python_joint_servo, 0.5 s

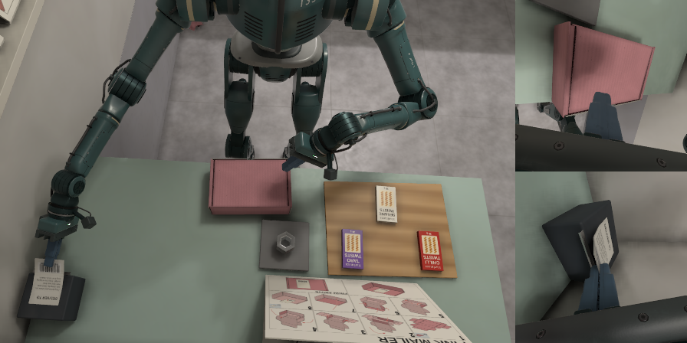R joints 43 36 -12 44 42 -25 75, 702 -554 101, 87 -22 -44, 45 0 89, 0. L joints 42 35 -46 117 68 -80 62, 420 44 148, 15 -58 -80, -3 -81 58, 0. Torso joints 429. Base. Camera 814 -17 1063, -38 -2 -93, -6 100 0
right.servo_j([0.755, 0.628, -0.210, 0.773, 0.736, -0.441, 1.307])
right.gripper.move(0.000)
left.servo_j([0.728, 0.606, -0.798, 2.048, 1.181, -1.389, 1.087])
left.gripper.move(0.000)
torso.move(0.429)
base.move(0.000, 0.000, 0.000)

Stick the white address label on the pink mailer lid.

right.servo_j([0.794, 0.716, -0.228, 0.999, 0.627, -0.794, 1.486])
left.servo_j([0.729, 0.605, -0.798, 2.048, 1.180, -1.389, 1.087])
